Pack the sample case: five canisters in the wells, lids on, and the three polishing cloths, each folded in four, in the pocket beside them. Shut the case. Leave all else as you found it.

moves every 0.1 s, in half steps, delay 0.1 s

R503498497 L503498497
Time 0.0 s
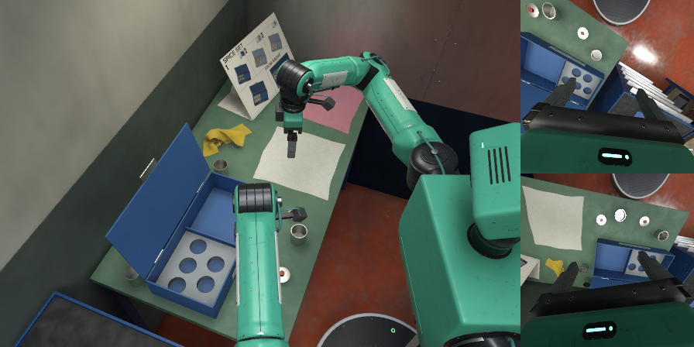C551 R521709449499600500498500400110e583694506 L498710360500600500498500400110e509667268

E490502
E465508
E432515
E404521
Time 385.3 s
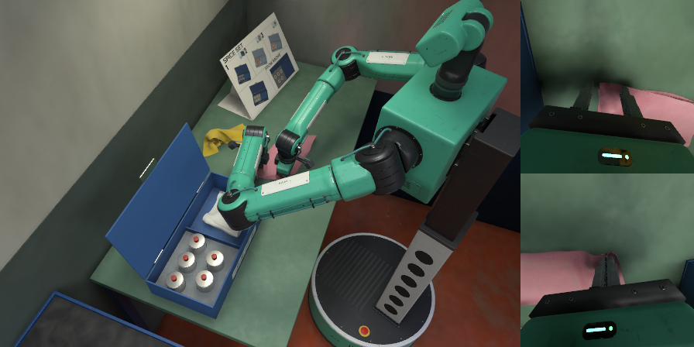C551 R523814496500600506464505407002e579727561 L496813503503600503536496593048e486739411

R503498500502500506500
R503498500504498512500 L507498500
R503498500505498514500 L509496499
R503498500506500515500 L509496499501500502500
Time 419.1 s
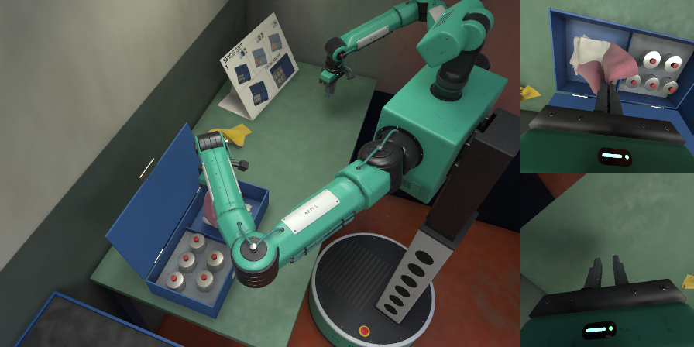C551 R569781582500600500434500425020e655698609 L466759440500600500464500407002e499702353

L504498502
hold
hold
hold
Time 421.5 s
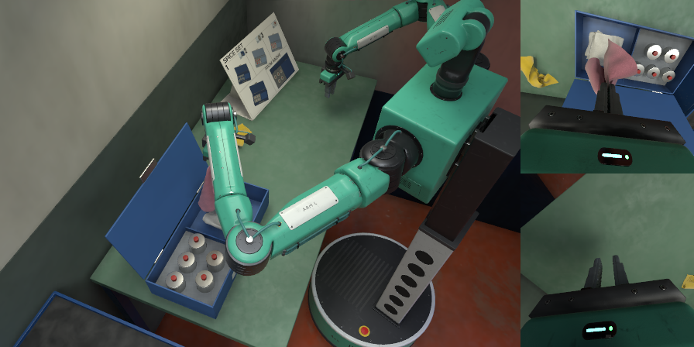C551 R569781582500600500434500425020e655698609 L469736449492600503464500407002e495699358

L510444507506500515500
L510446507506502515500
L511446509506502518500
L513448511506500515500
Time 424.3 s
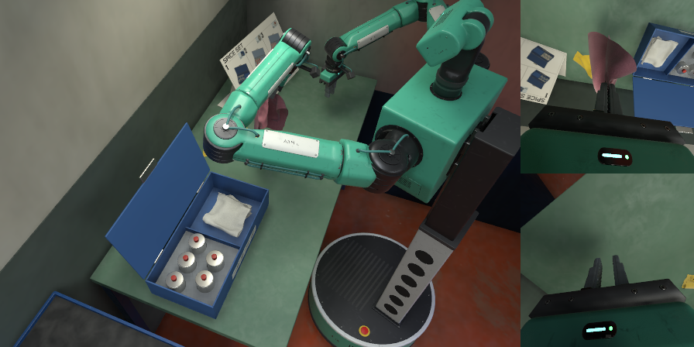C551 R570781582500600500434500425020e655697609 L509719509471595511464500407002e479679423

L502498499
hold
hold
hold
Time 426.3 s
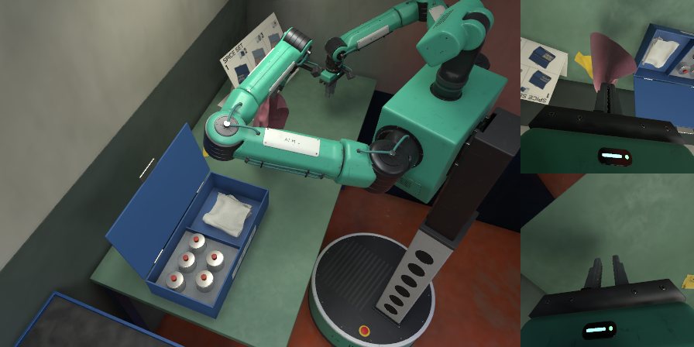C551 R570781582500600500434500425020e655698609 L509719509471595512464500407002e479678423

hold
hold
hold
hold
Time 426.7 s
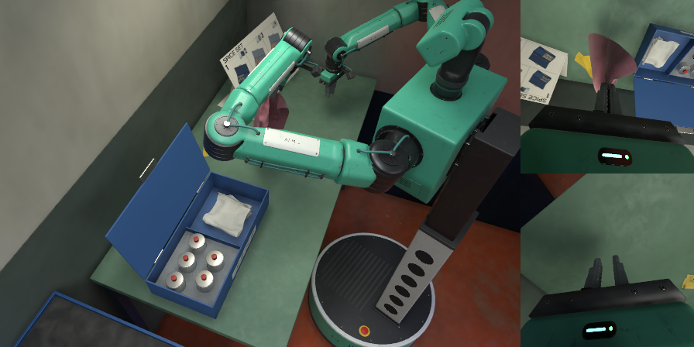C551 R570781582500600500434500425020e655698609 L509719509471595512464500407002e479678423

hold
hold
hold
hold
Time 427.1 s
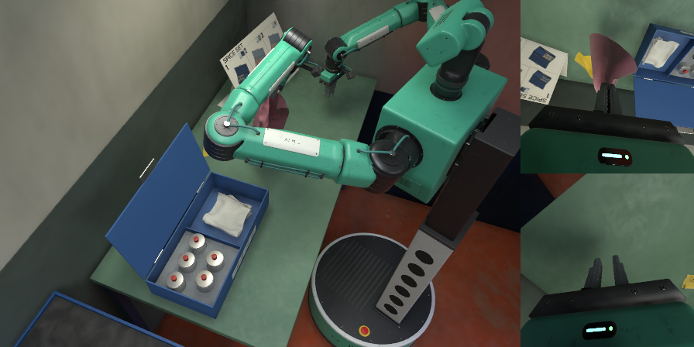C551 R570781582500600500434500425020e655698609 L509719509471595512464500407002e479678423

R497494492499504498518 L500498497500498500500
R492486489495510496500
R483478480490518497500 L500498497500496500500
R478472472485526496500 L502498499502492499500
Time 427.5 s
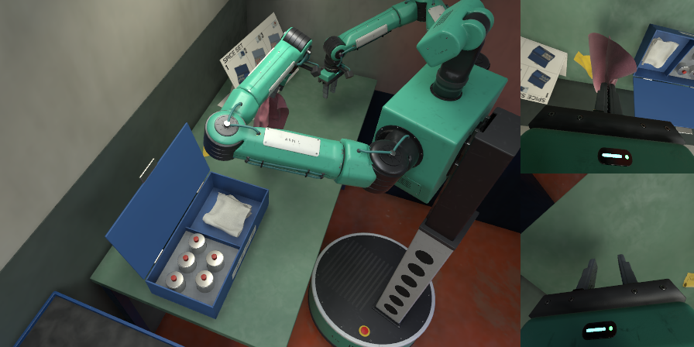C551 R569780581501600498431499427038e654697609 L509719509471595511465500406002e479678423

R475468469484530494500 L503498498504488499500
R473464465482532496500 L503498498504486499500
R472464464482530496500 L500498497503486498500
R473464465482530496500 L500498497505484497500
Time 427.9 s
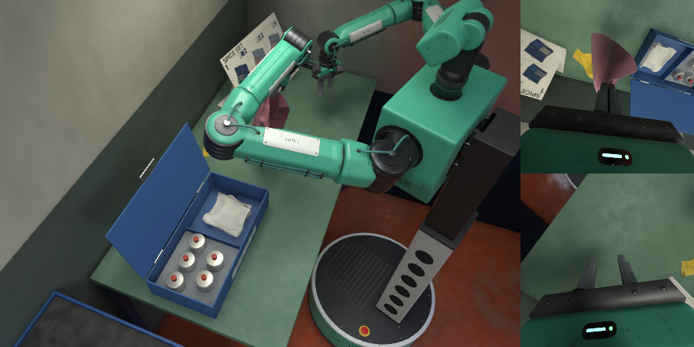C551 R562773574502599484416493447038e649697609 L509719509471595511474503404002e480678424

R471466466484532494500e479492498 L500500497506484498500
R471464466484532494500e476492497 L503500498506484498500e500500500
R471464466482532496500e478496496 L503498498506482498500
R471464466482532496500 L502498499505482497500
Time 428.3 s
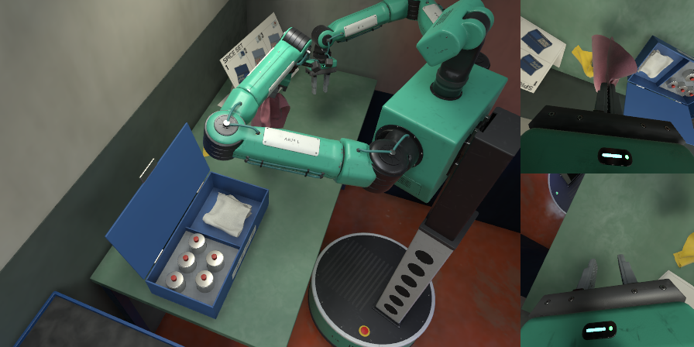C551 R557766567501596473406492466038e645695608 L509719509472595511484507401002e479678423

R470462468482530496500 L502496499505484497500
R471464466482530496500 L500498497506484498500
R471464466482532496500 L500498497506482498500
R470464468482532496500 L503498498503482498500
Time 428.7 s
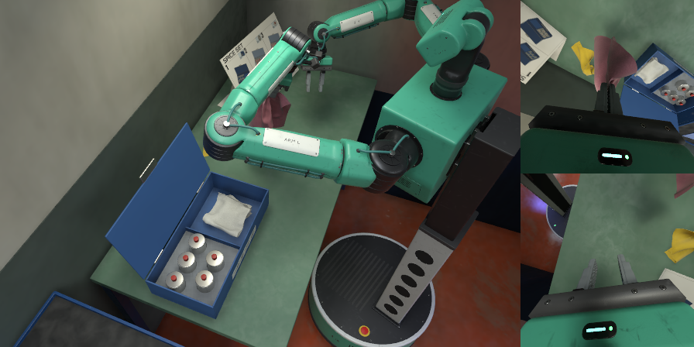C551 R549758560496591458400493493038e642695608 L509719509472595511499511401002e479678423

R470464468482532496500 L503498498503482498500
R470464468482530496500 L502498499506482498500
R470466468483530497500 L502498499506482498500
R472472468484526499500 L500500497503484498500
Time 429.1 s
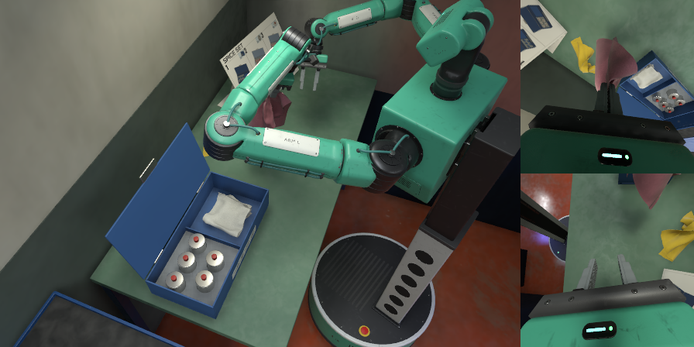C551 R542750553488585448402497518038e639695607 L509719509473596511513515402002e479678423

R475482469482520503500e494508499 L502500499503484498500
R477492467482516506500 L502498499505482497500
R478496469482512506500 L503498498505482497500
R480498468481510508500 L503498498505484497500
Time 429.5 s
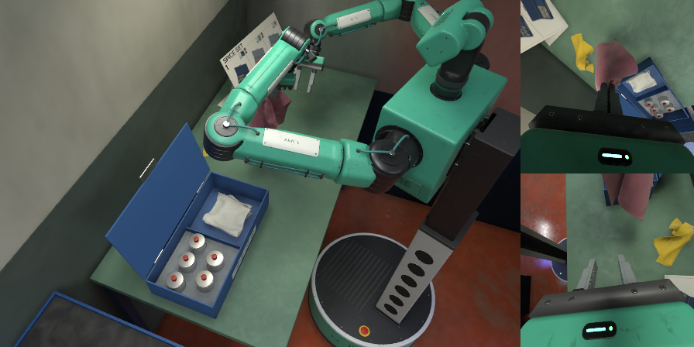C551 R536747546479577440405499532038e638696607 L509719509474596510526517405002e479678424

R478498469481512508500 L502498499503484498500
R478498469481512508500 L502498499503482498500
R480500468483510510500 L503498498505482497500
R481498469483510510500 L503498498505484497500
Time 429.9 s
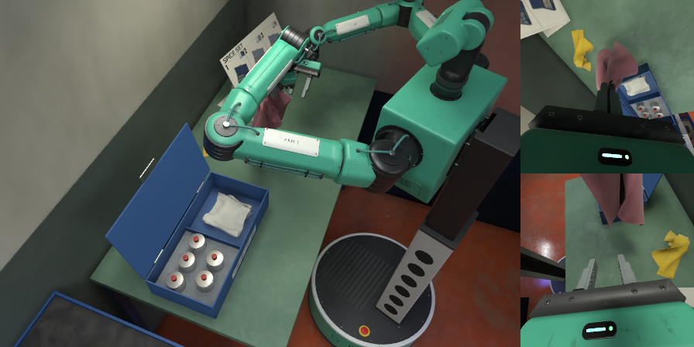C551 R532747540470568433408499539038e637702607 L509719509474596509537519409002e479679424

R478498469481512508500 L500498497503484498500
R478498469483512507500 L502498499503486498500
R479498471484510509500 L502500499503488498500
R481498474484510509500 L502500499503490500500
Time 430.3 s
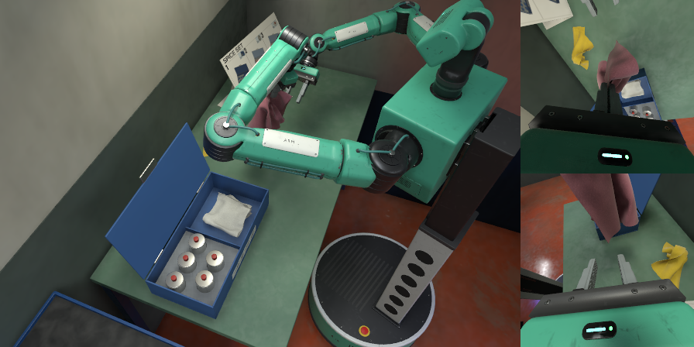C551 R526747533460555427412499548038e636709606 L509719509476597509549521415002e479679424

R488498479487508506500e495518496 L503498498503494500500
R492498486492504503500e493508497 L503498498502496499500
Re496510498
hold
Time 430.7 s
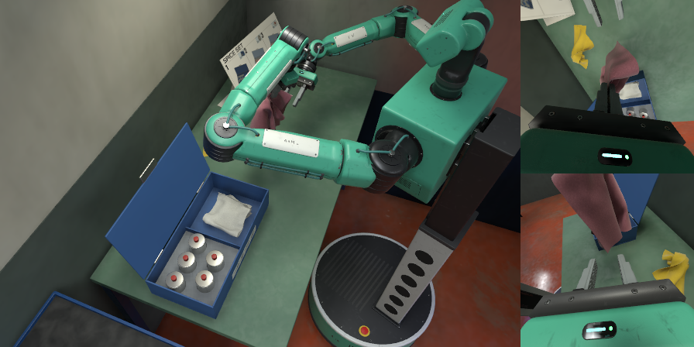C551 R523747529455548425414500552038e636713605 L509719509476597510553521418002e479679423

hold
hold
hold
hold
